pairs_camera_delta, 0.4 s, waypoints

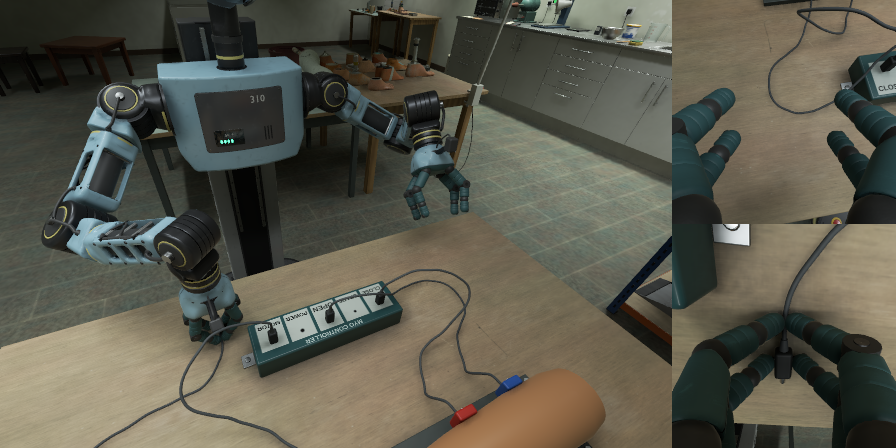R -219 195 596, -3 78 62, -86 29 -41, 0, tips 19 -7 131, 19 9 131, -19 14 131, -19 -16 131. L 217 -30 667, 15 98 -9, -97 13 -22, 72, tips 19 44 131, 19 -44 131, -19 -44 131, -19 44 131. Base. Camera 1345, 3 -78 -62

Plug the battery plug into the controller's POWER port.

R: position x=+0 y=+0 z=+0 rotation rx=+0.0 ry=+0.1 rz=+0.0 thumb thumb_x=+0 thumb_y=+6 thumb_z=-1 index index_x=+0 index_y=-8 index_z=+0 middle middle_x=+0 middle_y=+0 middle_z=-1 ring ring_x=+0 ring_y=-1 ring_z=+0 | L: position x=+0 y=+0 z=+0 rotation rx=+0.0 ry=+0.0 rz=+0.0 grip=+1 index index_x=+0 index_y=-1 index_z=-1 middle middle_x=+0 middle_y=+0 middle_z=+0 ring ring_x=+0 ring_y=+0 ring_z=+0 | base forward=+0 left=+0 turn_left=+0.0
